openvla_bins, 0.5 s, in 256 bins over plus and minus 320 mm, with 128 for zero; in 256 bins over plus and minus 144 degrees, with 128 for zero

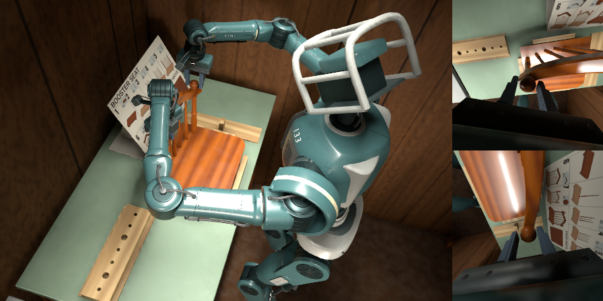R -108 -232 1414, -7 61 79, -96 -26 12, 38. L -185 -31 1252, -7 61 79, 61 -60 52, 38. Base. Camera 1302, 7 -61 -79

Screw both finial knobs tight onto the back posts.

128 128 128 130 110 105 0 128 128 128 130 111 105 0 128 128 128
